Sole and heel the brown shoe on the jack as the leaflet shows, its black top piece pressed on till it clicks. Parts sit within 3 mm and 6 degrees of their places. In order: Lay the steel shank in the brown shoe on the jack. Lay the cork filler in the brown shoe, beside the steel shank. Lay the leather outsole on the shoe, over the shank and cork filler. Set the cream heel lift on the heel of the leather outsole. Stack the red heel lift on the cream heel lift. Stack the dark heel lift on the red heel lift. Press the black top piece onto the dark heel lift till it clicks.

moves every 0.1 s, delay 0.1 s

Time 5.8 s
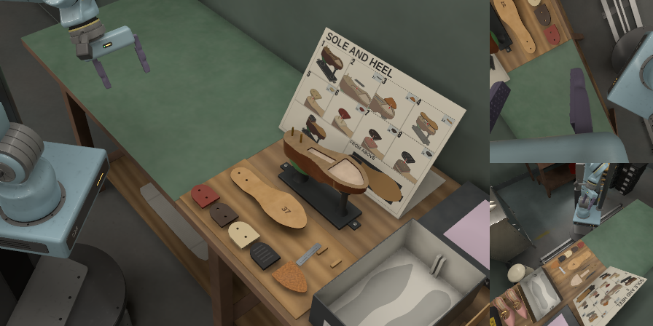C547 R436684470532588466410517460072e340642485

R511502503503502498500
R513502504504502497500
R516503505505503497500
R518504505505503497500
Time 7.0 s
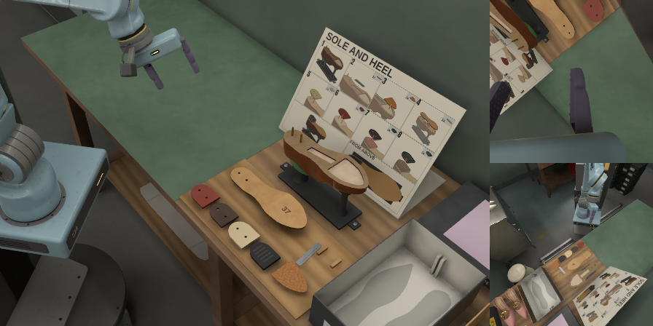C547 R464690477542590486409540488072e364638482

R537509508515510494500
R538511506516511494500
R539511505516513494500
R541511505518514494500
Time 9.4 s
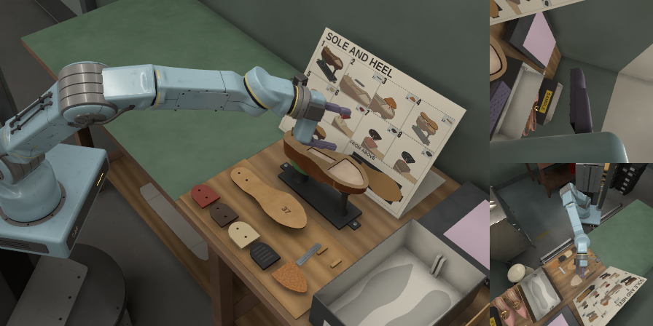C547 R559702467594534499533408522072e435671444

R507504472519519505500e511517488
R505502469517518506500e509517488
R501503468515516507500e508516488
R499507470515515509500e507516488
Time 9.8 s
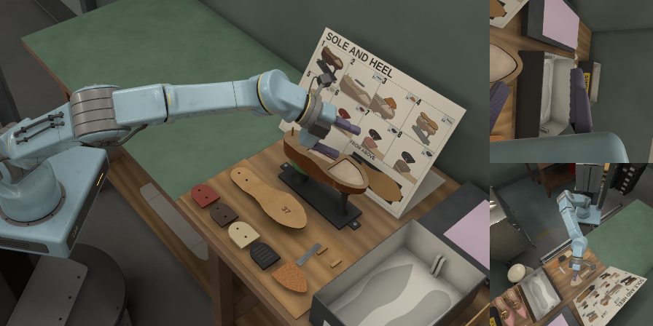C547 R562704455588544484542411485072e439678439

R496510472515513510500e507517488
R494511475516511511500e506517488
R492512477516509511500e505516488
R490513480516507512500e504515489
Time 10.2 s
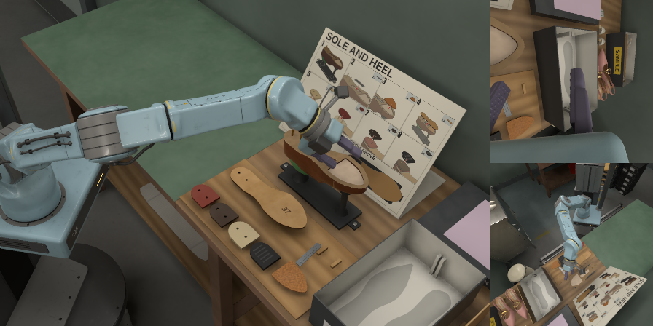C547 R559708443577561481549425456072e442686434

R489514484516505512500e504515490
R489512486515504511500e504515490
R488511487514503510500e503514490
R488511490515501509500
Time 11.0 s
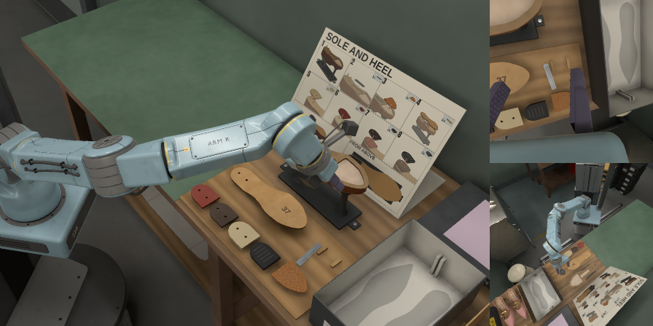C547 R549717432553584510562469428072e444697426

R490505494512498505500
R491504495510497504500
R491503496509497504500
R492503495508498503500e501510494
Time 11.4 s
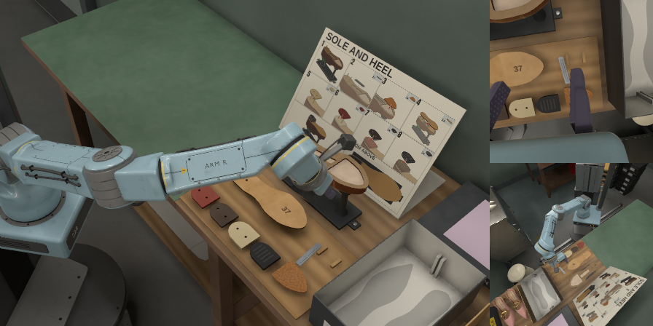C547 R545719430546585526567486427072e444701423

R493502496507498502500e501509494
R494501496506498502500e501507497
R495500498505498502500
R496501498504498501500
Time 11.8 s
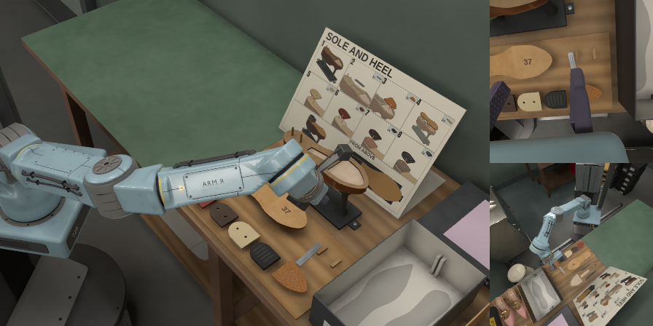C547 R542720428542583536569496428072e444704421

R497501498503498501500
R498501499502499501500
R499500500501500500500
hold
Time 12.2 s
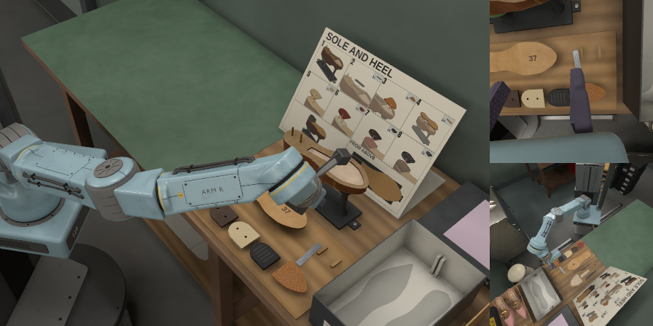C547 R541720427540582540571500429072e444705421

hold
hold
hold
R501507501
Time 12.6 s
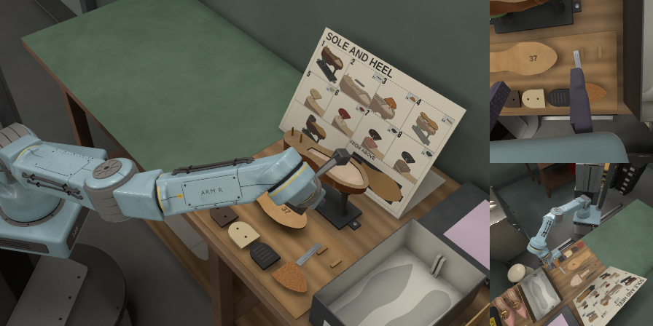C547 R541720427541582540571500429072e444705420

R501517501500500500460e498515489
R502532501500500500460e499527483
R502544501500499500460e496532481
R502551502500499500460e495532482
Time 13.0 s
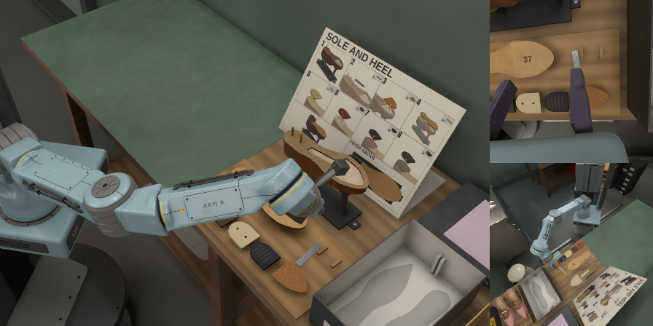C547 R542733428540582540571499430051e443714414

R501551501500500500469e494531484
R501551502
R501549502
R501538501
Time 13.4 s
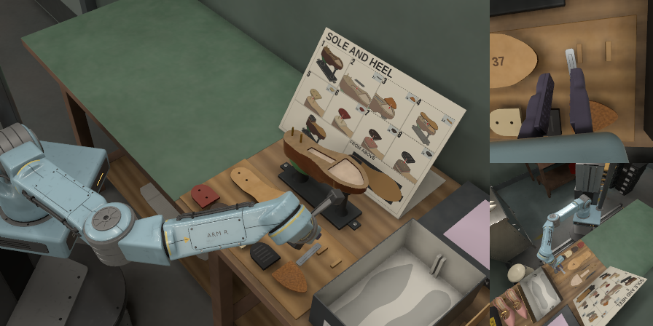C547 R542755429540582540571499430020e441727408

R500528500
R500514500499500500500
hold
hold
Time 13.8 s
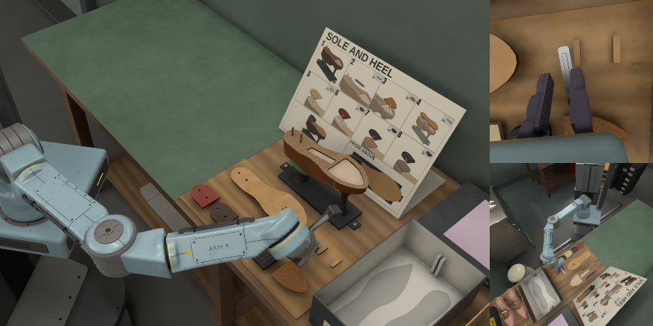C547 R542763429540582540571499430020e441731407

hold
R500507500500499500500
R499514500
R500514499
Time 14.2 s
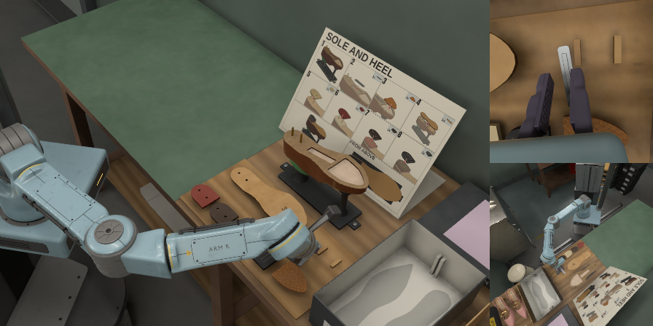C547 R542765429540582540572499430020e441732407

R500509499
R500507500
R500505500
R500502500
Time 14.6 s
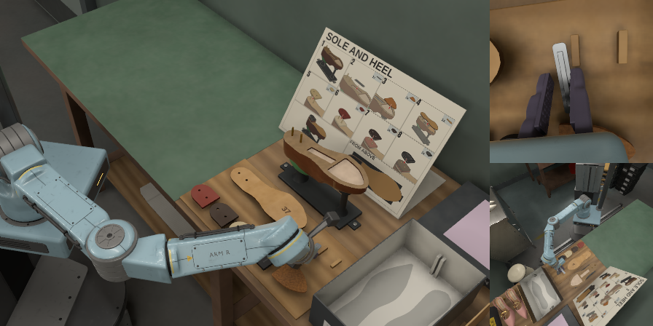C547 R542769428540582540572499430020e441735407

hold
R500500500500500500492
hold
hold
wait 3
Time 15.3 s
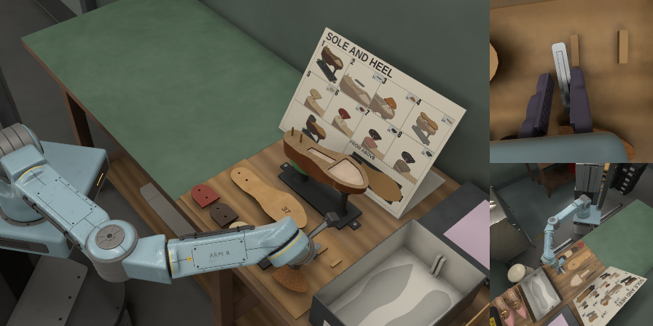C547 R542769428540582540572499430014e441735407

hold
hold
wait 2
R500489501
R500476502
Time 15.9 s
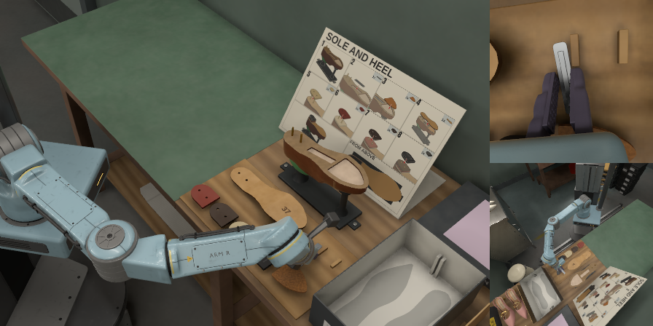C547 R542768428540582540572499430014e441734407

R500462505
R501455508500502500500e504474507
R502453514500507500500e500473506
R503457517500512499500
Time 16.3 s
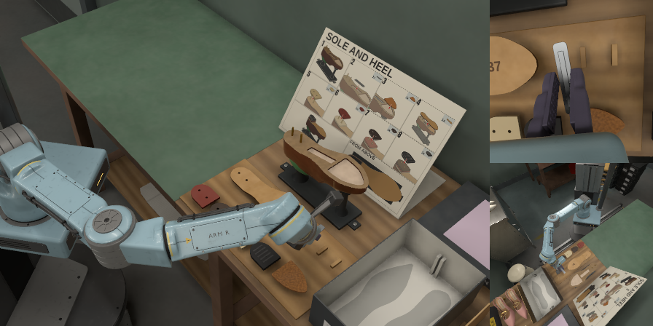C547 R543749432542582538568499427014e441723409

R503465518500516498500
R503474517500518498500
R503480515500518498500
R503484515500518498500
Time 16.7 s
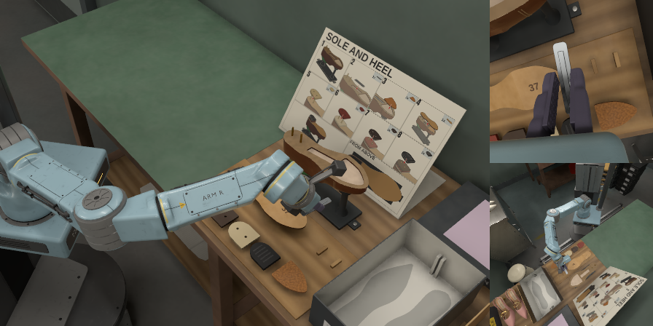C547 R544737440553581526547497412014e439710411

R503487514501519498500
R502489514501518498500
R502490514500518498500
R502491514500519498500e500476516
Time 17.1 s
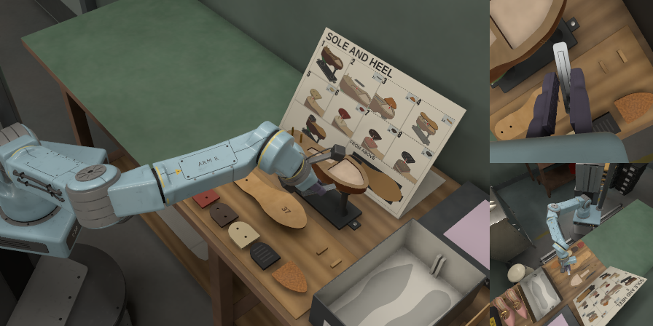C547 R545732446561579510521496402014e437698416

R502493514500518498500
R501494513500518498500
R501494514500519498500
R501495514500519498500
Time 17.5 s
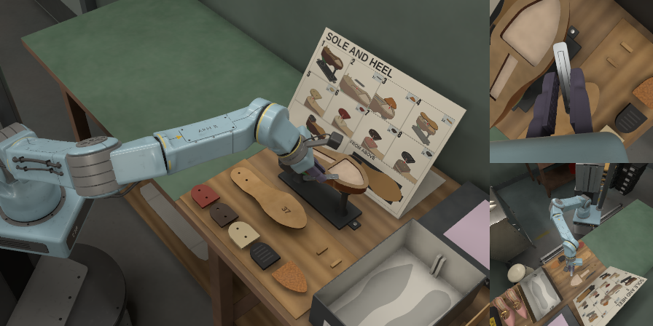C547 R546729452564577493493496400014e438688425

R501496513500518498500
R501497513500518498500
R501498514500518498500e509490528
R501498514500519499500e510494528
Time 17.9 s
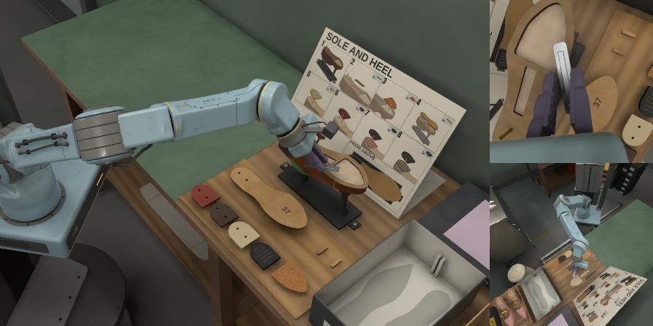C547 R546728458562575475466497406014e441682437

R500499514500519499500
R500500515500518498500
R500501515500518498500
R500503516500519498500
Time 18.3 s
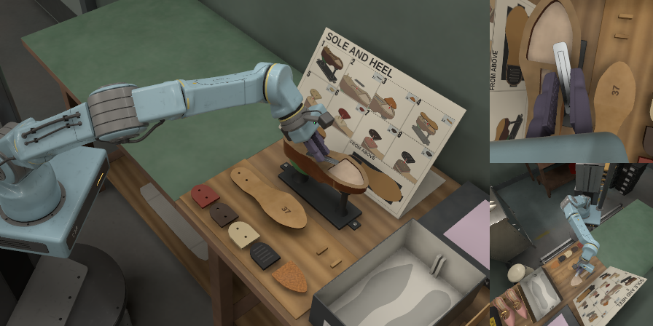C547 R546727464555573459441499419014e446680450

R501504518500519498500
R500505519500517499500
R500510518499511499500
R501512516499506499500
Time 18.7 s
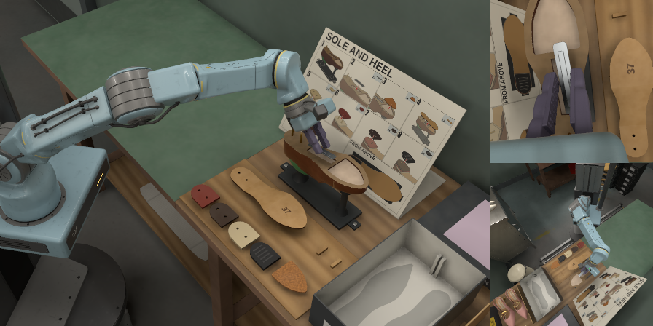C547 R546730472545572447424501435014e451683464

R501508509
hold
hold
hold
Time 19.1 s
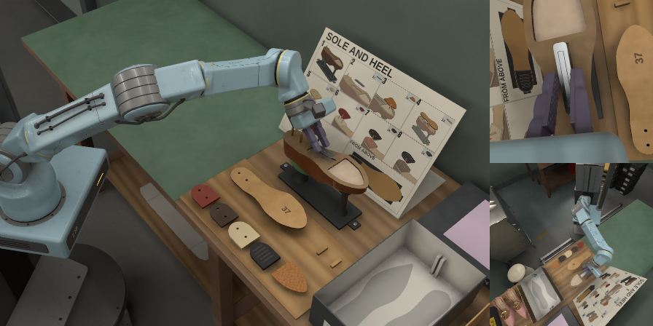C547 R547732474545571446422501437014e452684466

R500505500e502504496
R500509499500499500500
R501509499
R500506500
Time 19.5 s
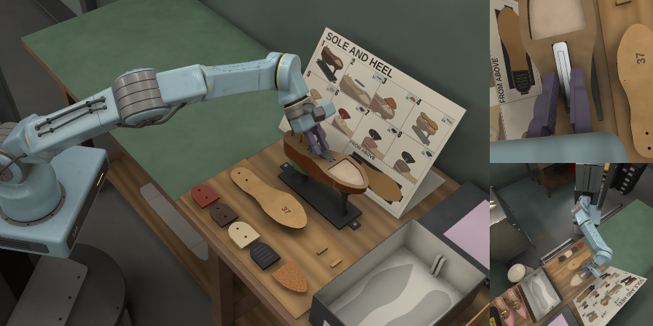C547 R547735474545571446423501436014e453685464

R500504501
R500503500
hold
hold
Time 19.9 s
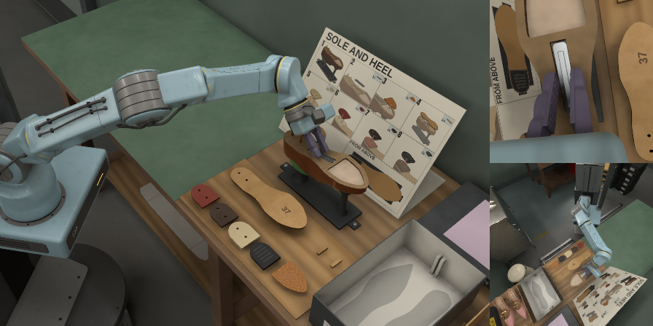C547 R547736474545571446423501436014e453686464

hold
R500500500500500500505
hold
hold
hold
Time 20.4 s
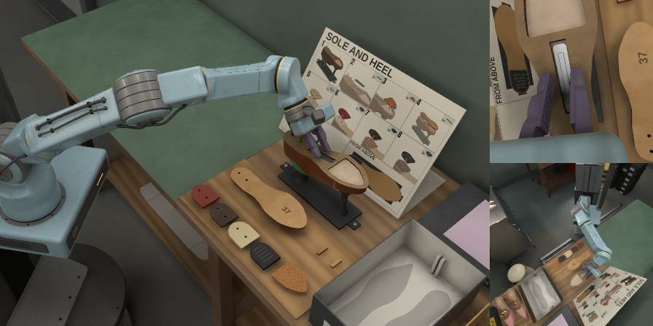C547 R547736474545571446423501436019e453686464

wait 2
R500495500
R498490498
R495484489
R491481477500500500540
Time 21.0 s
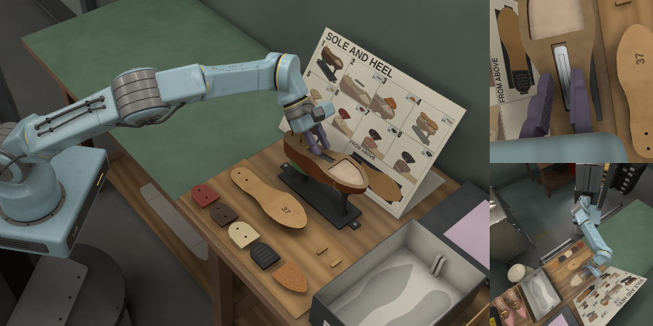C547 R546732472545571446423501436019e451683463

R486485463500500501540
R482492454500500501540e478484466
R480499449500500500531e477487463
R480504448500500500500e477489465
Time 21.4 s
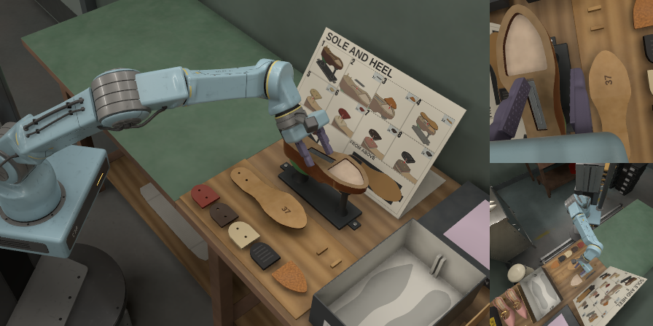C547 R539728453545572446423500436061e442676450

R480509450e478491468
R480513451501500501500e479494470
R480517452e481498470
R481521453e483502471
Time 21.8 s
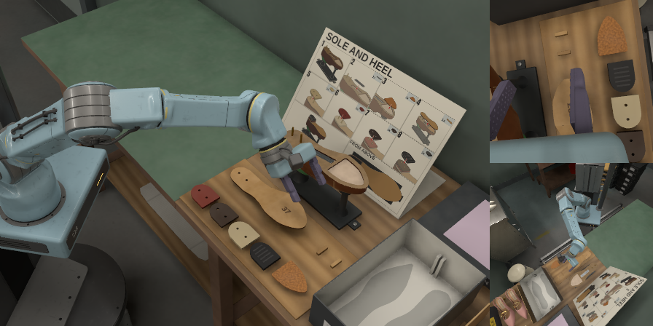C547 R530734431544572447423500436064e433673436

R483527456500500501500e487506473
R484532459e490509475
R487538466e495513477
R489542474e500517480
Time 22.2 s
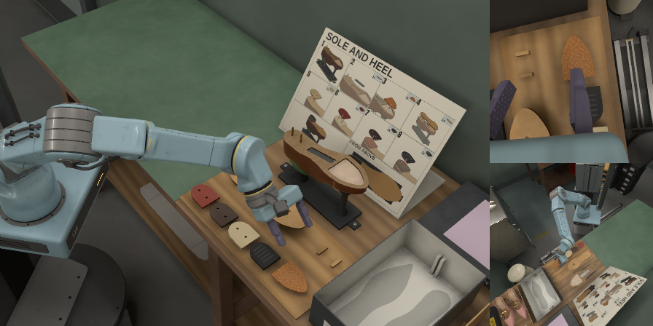C547 R523748414543573447423499436064e428677425

R493538485e504517486
R497528493500501500500e505514492
R499515499
hold
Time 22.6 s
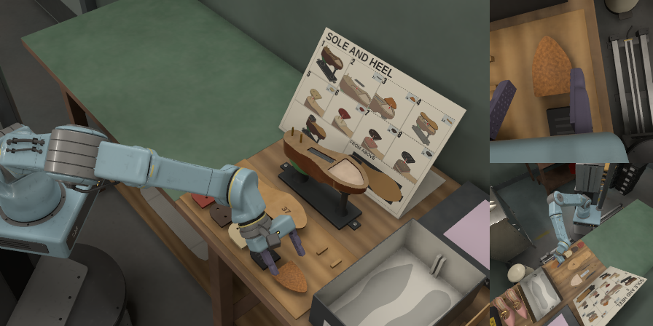C547 R521760409543573447423499437064e430683421

hold
hold
hold
hold
R501507499
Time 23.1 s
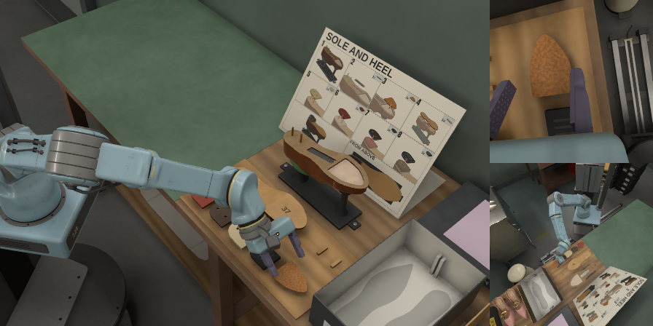C547 R521760409543573447423499437064e430683421

R501513499
R500514499
R499510500
R500507500
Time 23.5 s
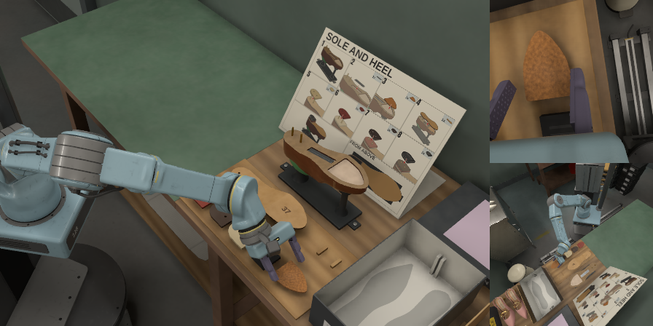C547 R521765409543573447423499437064e432685421

R500505500
hold
hold
R500500500500500500491
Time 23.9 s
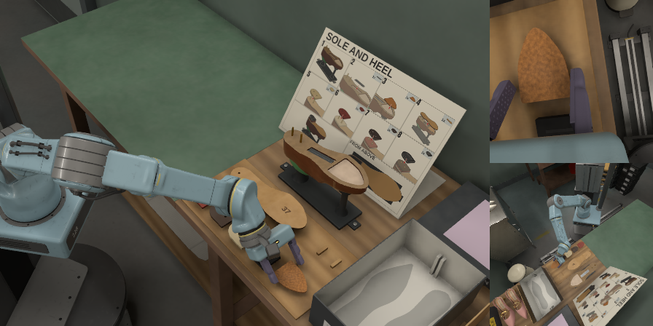C547 R521767409543573447423499437064e432686420

hold
hold
hold
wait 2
R501490502
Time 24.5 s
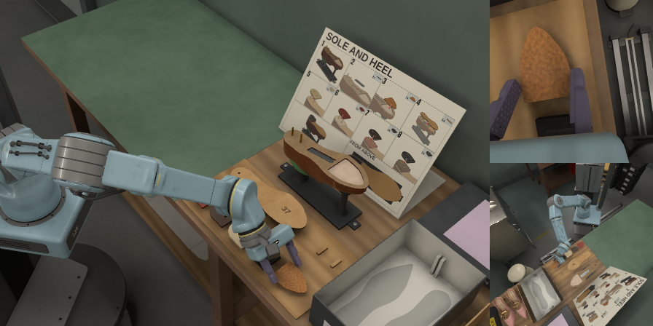C547 R521767409543573447423499437057e432686420

R503478504e495490503
R507466511e496486509
R511462517e499485515
R516460525e504487520
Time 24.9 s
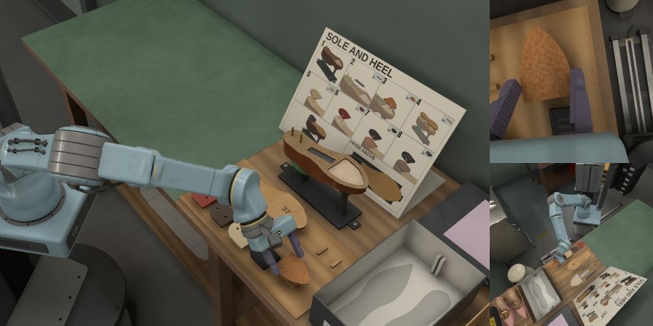C547 R523756412543573447423499437057e431681424

R519462529e509490522
R522466533501501500500e513494524
R523470535e517499526
R524473536500501501500e519503527
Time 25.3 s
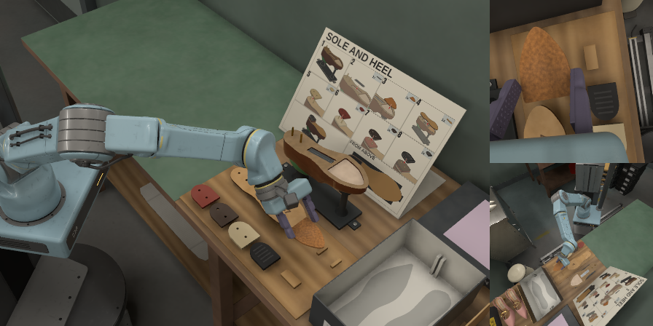C547 R532740426542573447422500437057e436678435

R525475537500501501500
R526479539
R526482540500501500500
R526487540
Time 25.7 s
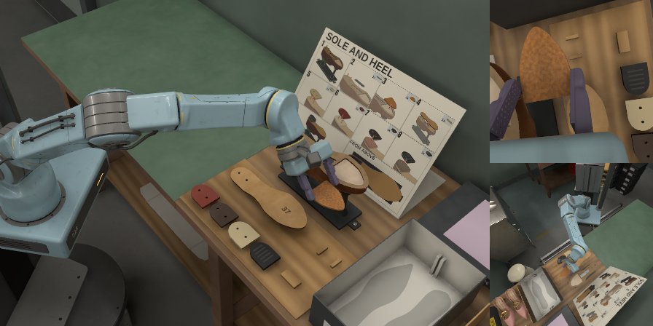C547 R541730440541574447421499438057e443680445

R526494539501501500500
R520503529
R511510517
R505508507
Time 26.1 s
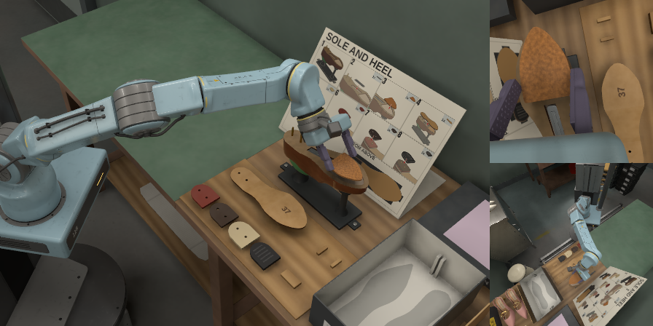C547 R552728457540574447420500440057e454689461

hold
hold
hold
R500504500e501503496
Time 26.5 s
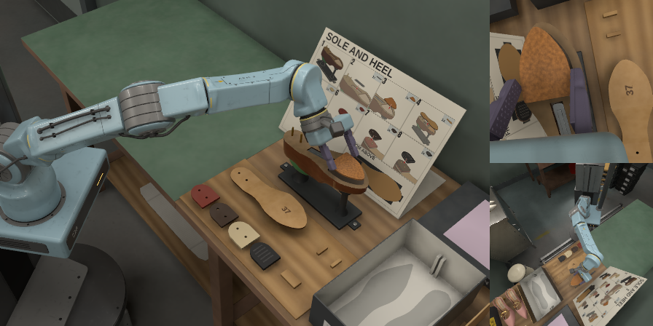C547 R553730458540574447420500439057e455690461

R500508500
R500509499
R500506499
R500504499
